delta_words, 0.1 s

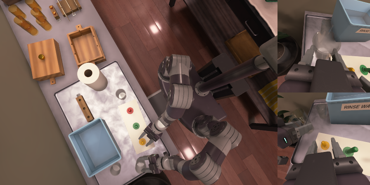R 40 1002 -141, -51 63 -59, -73 4 68, 49. L 26 1020 -284, -79 58 -20, -28 -6 96, 61. Base. Camera 1123, 1 99 16, 100 -1 0

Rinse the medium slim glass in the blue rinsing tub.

R left 17 up 9 away 1 tipnear 2 ccw 1 tipright 2 L left 39 up 40 near 11 tipaway 4 ccw 5 tipright 1 close 10 B500500500
